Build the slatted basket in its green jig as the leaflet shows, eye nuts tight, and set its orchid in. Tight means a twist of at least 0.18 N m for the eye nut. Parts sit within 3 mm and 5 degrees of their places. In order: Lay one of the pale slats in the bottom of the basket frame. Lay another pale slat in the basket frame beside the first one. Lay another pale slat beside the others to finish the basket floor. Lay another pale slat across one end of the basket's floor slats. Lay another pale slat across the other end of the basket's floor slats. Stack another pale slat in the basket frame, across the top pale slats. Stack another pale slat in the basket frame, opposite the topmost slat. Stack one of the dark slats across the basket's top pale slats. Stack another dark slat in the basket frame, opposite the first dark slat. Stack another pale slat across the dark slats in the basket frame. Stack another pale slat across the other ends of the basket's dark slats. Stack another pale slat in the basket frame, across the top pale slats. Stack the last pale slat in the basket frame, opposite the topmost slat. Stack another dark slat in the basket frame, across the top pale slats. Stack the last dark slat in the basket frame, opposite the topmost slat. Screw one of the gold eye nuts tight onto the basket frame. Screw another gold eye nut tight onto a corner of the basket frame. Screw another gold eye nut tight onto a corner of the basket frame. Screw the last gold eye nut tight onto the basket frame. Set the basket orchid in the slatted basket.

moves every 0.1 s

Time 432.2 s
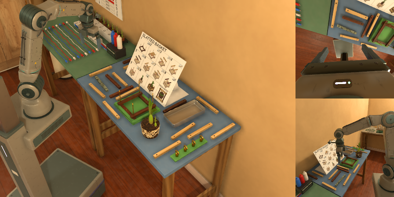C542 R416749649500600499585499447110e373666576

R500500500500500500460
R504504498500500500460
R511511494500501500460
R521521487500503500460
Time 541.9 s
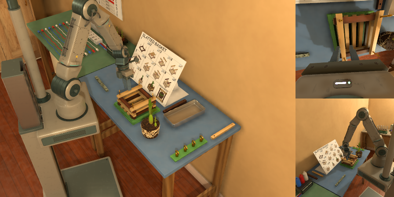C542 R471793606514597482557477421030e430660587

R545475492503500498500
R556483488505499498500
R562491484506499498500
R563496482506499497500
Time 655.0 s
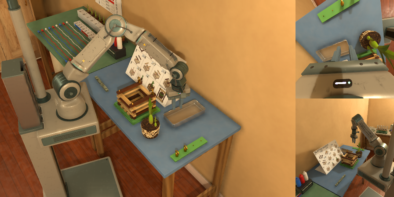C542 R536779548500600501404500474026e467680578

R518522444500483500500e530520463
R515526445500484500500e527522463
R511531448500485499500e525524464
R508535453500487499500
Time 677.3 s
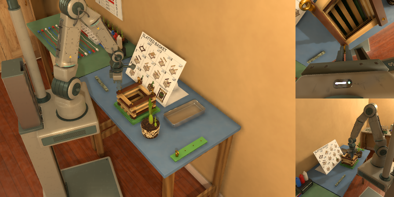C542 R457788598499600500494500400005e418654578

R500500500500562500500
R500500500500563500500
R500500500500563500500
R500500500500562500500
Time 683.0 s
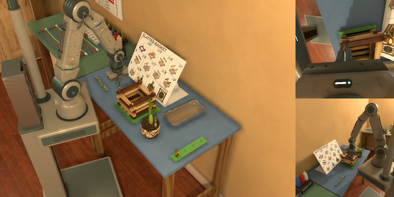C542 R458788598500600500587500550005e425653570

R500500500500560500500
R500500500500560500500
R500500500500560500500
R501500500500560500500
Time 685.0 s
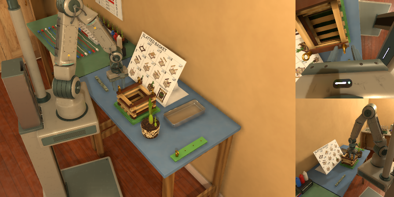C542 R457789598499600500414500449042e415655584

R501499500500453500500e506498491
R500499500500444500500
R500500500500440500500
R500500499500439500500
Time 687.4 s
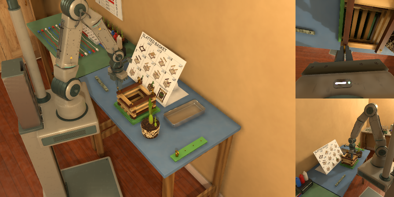C542 R458788598500600500574501433005e421653575

R499501499500551501500
R499501499500551500500
R499501499500551500500
R499501499500548501500
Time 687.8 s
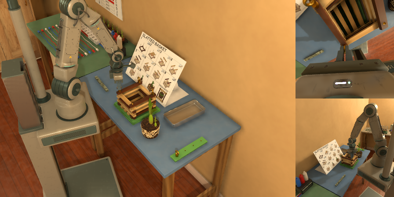C542 R458788598500600500514500401005e419653577

R499501499500541501500e494502510
R499501499500530500500
R499501499500521500500
R500501499500516500500
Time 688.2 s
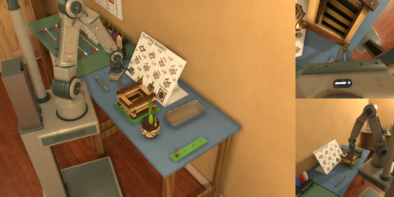C542 R457788598500600501464500407007e417654580

R500500500500495500500
hold
hold
hold
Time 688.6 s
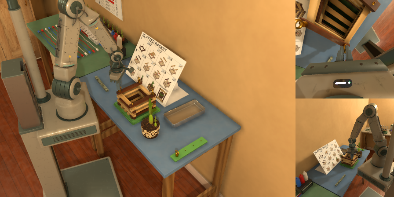C542 R457788598500600501469500405006e417654580

hold
R500500499500501500520
hold
R500500500
R500500501500501500500
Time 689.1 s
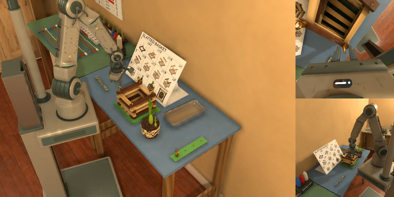C542 R457788598500600500468500405026e417654580

hold
hold
hold
R500489499
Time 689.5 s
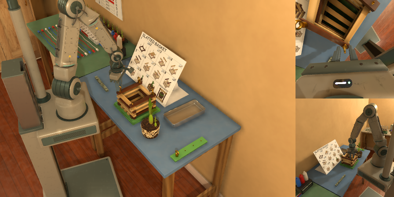C542 R457788598500600500468500405026e417654580

R502478499
R511472495500498500500
R523475489500494500500
R540481481500484500500
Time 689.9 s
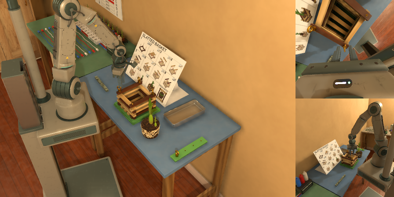C542 R464778595500600501474501404026e414651571

R553488473500475500500
R560495468500467500500
R561500466499462500500
R559502464499459500500
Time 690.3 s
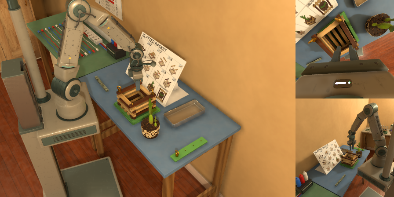C542 R485775585499600501513501401026e425654573

R558503463500458500500
R558504462500459499500e544517496
R558505461500459499500e544519492
R557505461500459499500e545520487
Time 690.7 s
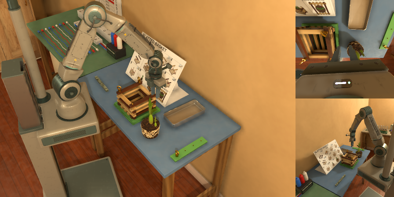C542 R509777570499600501565501424026e443660571

R557506460500459500500
R557506459500459499500
R556506459500459499500
R555506459500459499500
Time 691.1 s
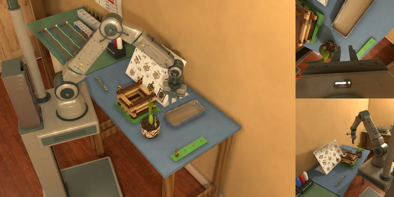C542 R535779552499600501598501479026e462670562

R555507459500459499500
R555508458500459499500
R554509458500460499500
R553512459500463499500
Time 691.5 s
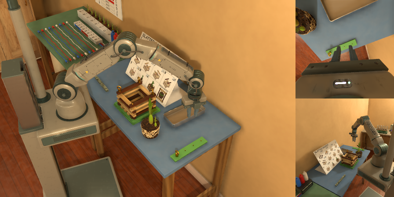C542 R557783535499600501594501535026e477685548

R550516461500468499500e533556472
R541521467500478499500
R529525477499488499500
R516522488499495499500
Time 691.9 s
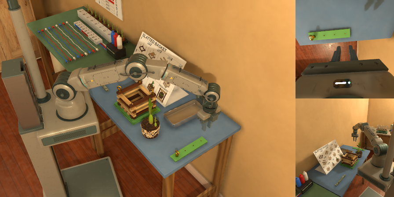C542 R572791522499600501581500559026e489707538

R508517496
R503508500
hold
R500500501
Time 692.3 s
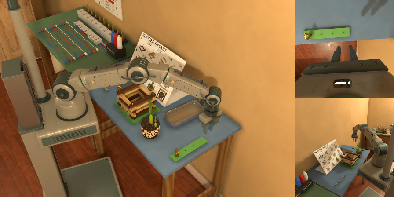C542 R573794522500600500581500559026e491712537

hold
B499500500
B492500499
B478500498
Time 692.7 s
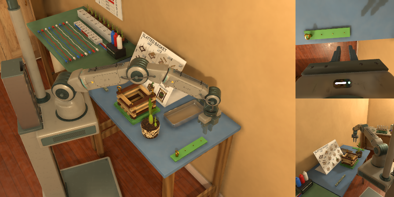C542 R572795521500600500581500559026e490712537

B461500497
B448500496
B441500495
B440500494
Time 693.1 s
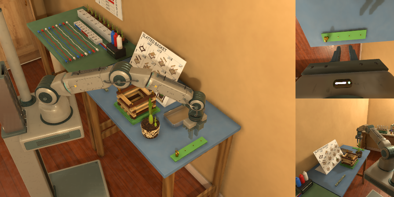C542 R552794512500600500581500558026e472712530

B444500494
R500500500 B453500495
B467500497
B484500499
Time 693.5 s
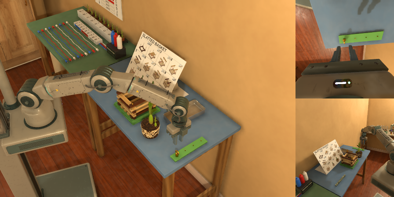C542 R534794504500600500582500557026e453712522

hold
hold
hold
hold
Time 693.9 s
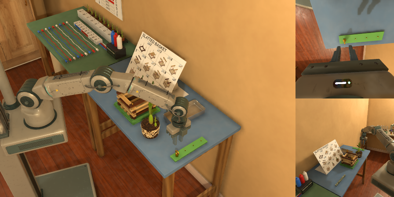C542 R535794505500600500582500557026e452712522

hold
hold
hold
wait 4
R500510499
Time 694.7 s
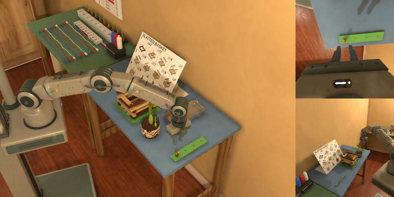C542 R535794505500600500582500557026e452712522

R501521498500499500500
R501533498
R501537498501498500500
R500536499
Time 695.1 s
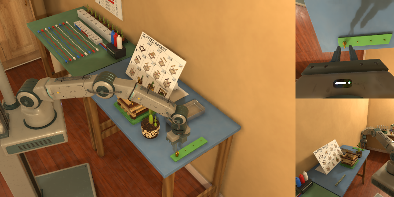C542 R535808504499600501581500559026e454719521

R500529499
R500520501
R500513501
R500507501
